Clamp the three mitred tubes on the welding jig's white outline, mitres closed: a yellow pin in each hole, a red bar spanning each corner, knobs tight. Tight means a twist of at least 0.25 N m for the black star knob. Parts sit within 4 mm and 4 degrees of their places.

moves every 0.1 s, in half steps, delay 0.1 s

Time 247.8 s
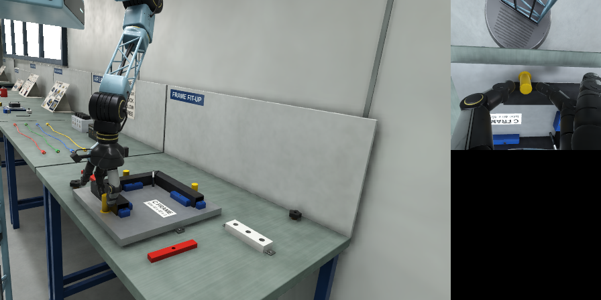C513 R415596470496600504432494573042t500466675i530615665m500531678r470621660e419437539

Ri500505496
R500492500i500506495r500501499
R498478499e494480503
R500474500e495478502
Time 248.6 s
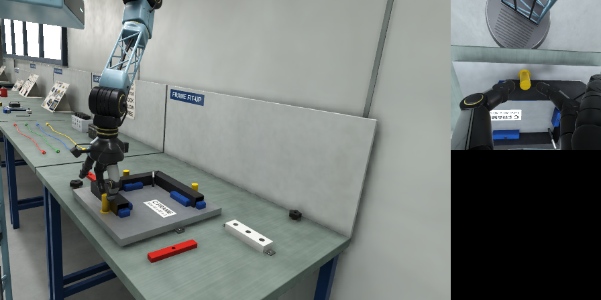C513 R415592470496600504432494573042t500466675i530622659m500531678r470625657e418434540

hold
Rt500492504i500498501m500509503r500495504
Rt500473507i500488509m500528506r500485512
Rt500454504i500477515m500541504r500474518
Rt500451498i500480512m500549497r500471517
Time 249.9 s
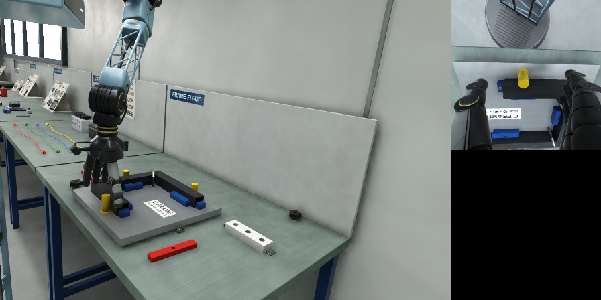C513 R414590471497600504434494575152t500411677i530585680m500587679r470587679e418432540

R448472588500544500500t500509499i500493498m500490499r500490499
R437482609500554500500t500508499i500492499m500490499r500490499
R431492615500558500500t500507500i500491500m500490500r500490500
R432500618502560501500t500507500i500490500m500489500r500489500
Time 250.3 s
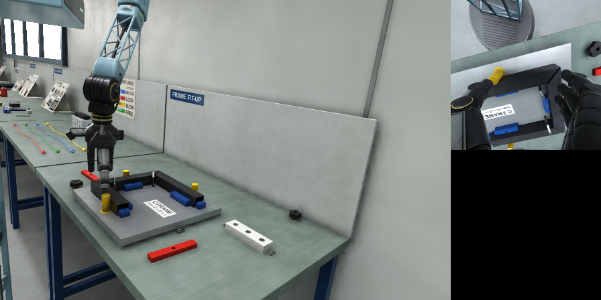C513 R404586489499600505461495592128t500422676i530575678m500573678r470573678e415417540

R430504617502560501500t500507500i500489500m500489500r500489500
R432508618502558501500t500507499i500489500m500488500r500488500
R430512617500558500500t500508499i500488500m500489500r500489500
R432516618502558501500t500508499i500488500m500488500r500489500
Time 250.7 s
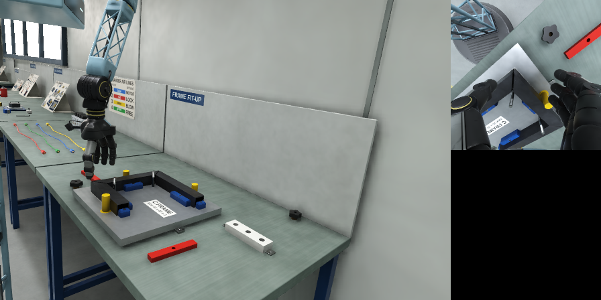C513 R390587513501600506502494600107t500430676i530562678m500560678r470560678e406408541

R431518615502558501500t500509500i500488500m500489500r500489500
R434524614502558501500t500509500i500488500m500488500r500488500
R435528613500556500500t500510500i500488500m500488500r500488500
R439534606500552500500t500511500i500488500m500488500r500488500
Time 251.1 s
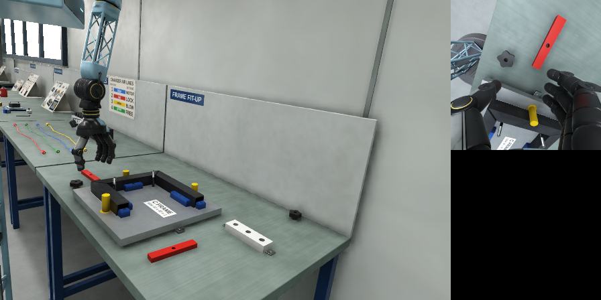C513 R376591537503600505543495590084t500439676i530547678m500546678r470547678e390407543

R444538597503548499500t500511500i500489500m500488500r500488500
R459540571503536499500t500511500i500490500m500495500r500495500
R475536543503522499500t500511500i500495500m500495500r500495500
R490524519t500511500i500496500m500497500r500497500
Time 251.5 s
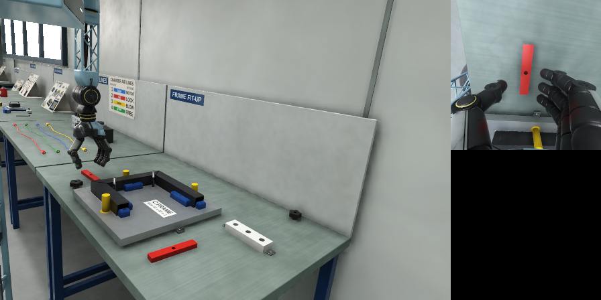C513 R366599555504600504568495573061t500451676i530535678m500535678r470535678e367413542

Rt500512500
Rt500502500i500498500
Rt500509498i500494499m500494499r500493499
Rt500502500i500499500m500499500r500499500
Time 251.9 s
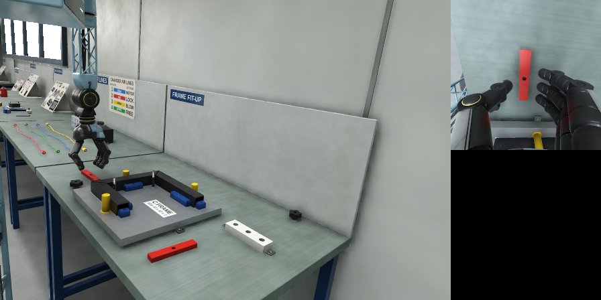C513 R365601556504600504569494572048t500461676i530532678m500532678r470533678e363417542

Rt500505500i500501500
Rt500508499i500498500m500497500r500498500
R503500499t500500501i500502500m500502500r500502500
Rt500500501
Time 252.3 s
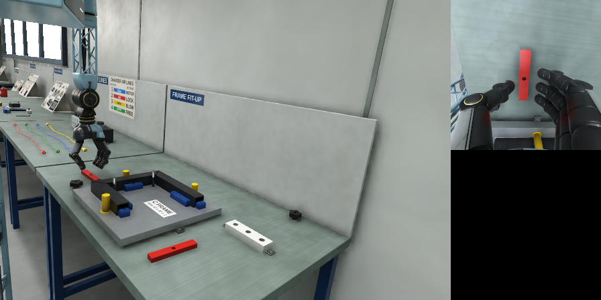C513 R366601556504600504569494572039t500467675i530530678m500529678r470530678e363417542

Rt500498501
R501498498
hold
hold
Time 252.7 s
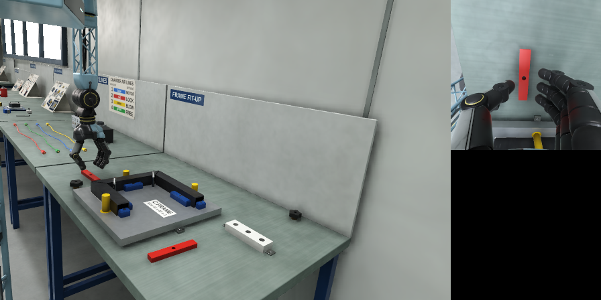C513 R366601556504600504569494572043t500466676i530532678m500532678r470532678e364417542

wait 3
R498514499
R498530499
R499542497
R501542498
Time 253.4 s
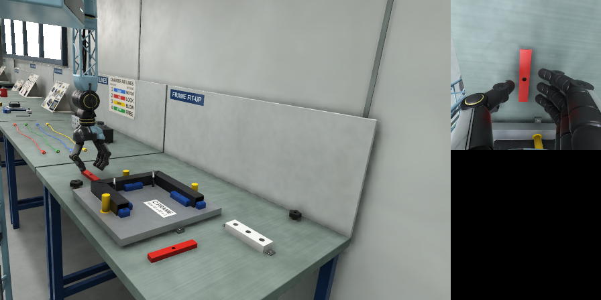C513 R366604556504600504569494572043t500466676i530532678m500532678r470532678e364420543

R501536498
R500526500
R500514500
hold
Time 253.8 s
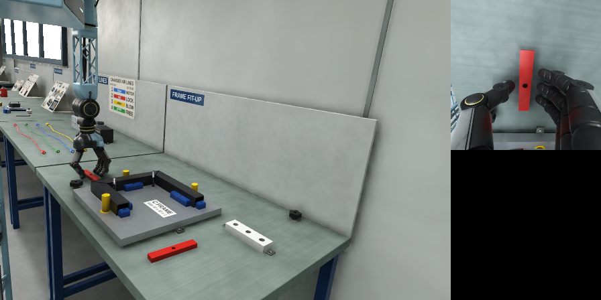C513 R366611556504600504569494572043t500466676i530532678m500532678r470532678e364426543

hold
Rt500502500i500497500m500497500r500497500
Rt500506500i500494500m500494500r500494500
Rt500509500i500490500m500491500r500491500
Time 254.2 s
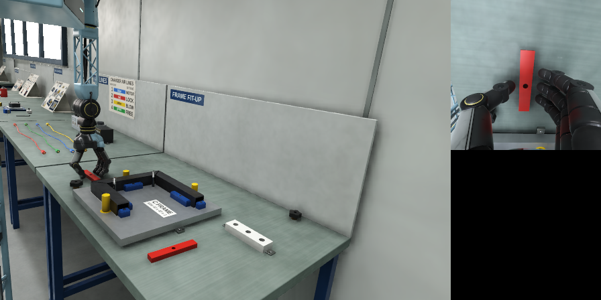C513 R366611556503600503569495572042t500467675i530532678m500532678r470532678e365427543

Rt500511500i500489500m500489500r500489500
Rt500511500i500490500m500490500r500490500
Rt500509500i500495500m500496500r500496500
Rt500499501i500499500m500501500r500501500
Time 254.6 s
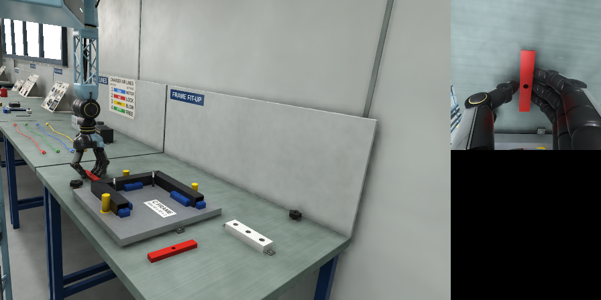C513 R366611556503600504569495572023t500475675i530521678m500521678r470521678e365427543

Rt500508497i500495498m500496498r500496498
Rt500518492i500490496m500490496r500490496
Rt500526488i500486494m500486495r500486495
Rt500524489i500486495
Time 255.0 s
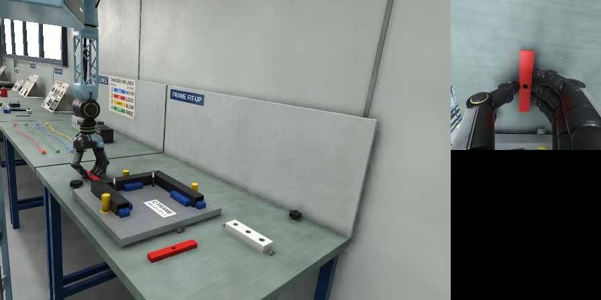C513 R365611556504600504569495572020t500477675i530520678m500520677r470520677e365427543

Rt500524490
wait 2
R504484500
R513462498501498498500
R539440491500490500500
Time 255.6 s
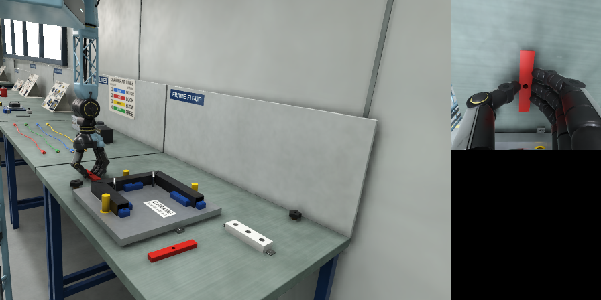C513 R366610556504600504569494572019t500477674i530520678m500520677r470520677e365426543

R569430481500480500500
R600432474500472500500
R612442469500470500500
R617452468499468502500
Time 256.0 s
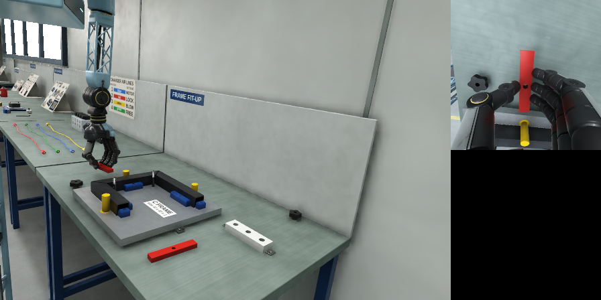C513 R381597552504600505558493582019t500477674i530520678m500520677r470520677e380414544

R620456467499466502500
R623462466498466499500
R622466468500466500500
R620470467500466500500
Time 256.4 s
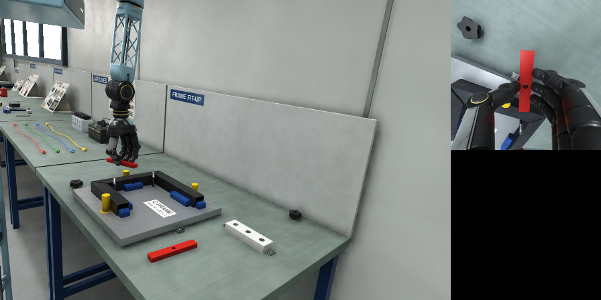C513 R405589545503600506537494593019t500478674i530520678m500520677r470520677e407405540

R624472467500466500500
R620478467498468499500
R610484468498470499500
R582494478500476500500
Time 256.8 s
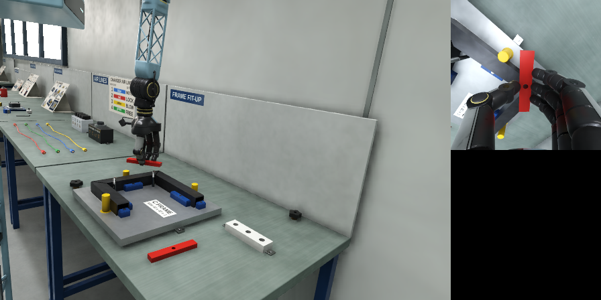C513 R429584538501600506514494599019t500478674i530520678m500520677r470520677e429400533

R556502485500484500500
R527504492
hold
hold
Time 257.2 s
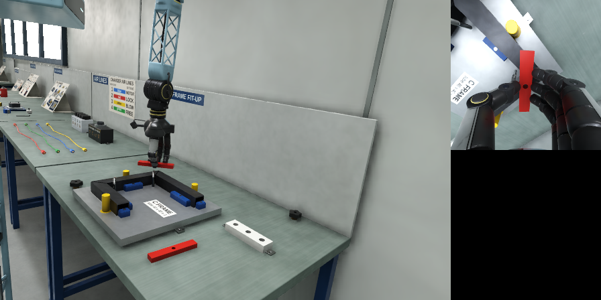C513 R440585536501600506504494600019t500478674i530520678m500520677r470520677e441400528

hold
hold
hold
hold
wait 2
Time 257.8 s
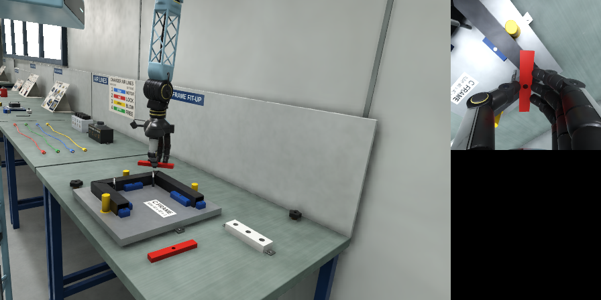C513 R439584536501600506504494600019t500478674i530520678m500520677r470520677e441400528

R499500481
R497502464
R497508460
R497510471
R498514487
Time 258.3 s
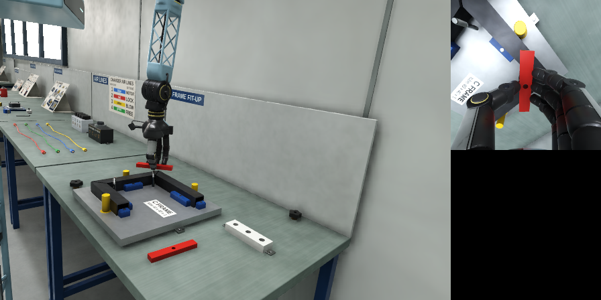C513 R439585530501600506504494600019t500478674i530520678m500520677r470520677e443401527

R497514496
R500510500
R501502498
hold
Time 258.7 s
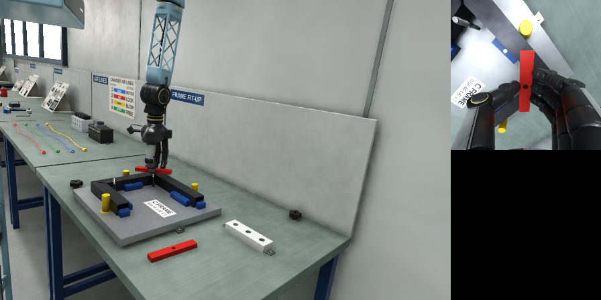C513 R439589529501600506504494600019t500478674i530520678m500520677r470520677e444404527

hold
hold
hold
R500508500
R500518500
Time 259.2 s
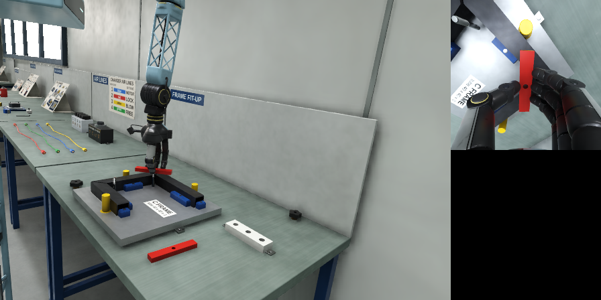C513 R439589529501600506504494600019t500478674i530520678m500520677r470520677e444404527

R498524499
R499522497
R501512498
R501504498
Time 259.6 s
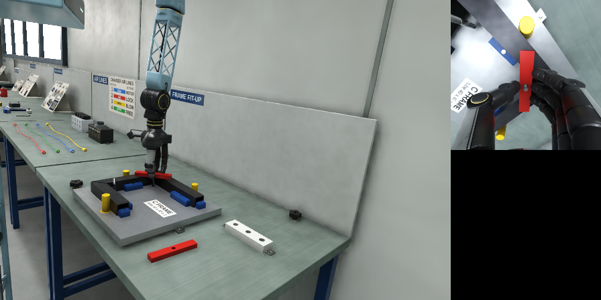C513 R439594529501600506504494600019t500478674i530520678m500520677r470520677e444409528

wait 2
R500500500t500518493i500489496m500490497r500490497
R500498500t500506498i500496499m500497499r500497499
Rt500499500i500501500m500501500r500501500
hold
Ri500501500m500501500r500501500
Rt500500499i500501500m500501500r500501500
Rt500498500i500503500m500503500r500503500
Rt500493500i500508500m500507500r500506500
Rt500492501i500507500r500506500
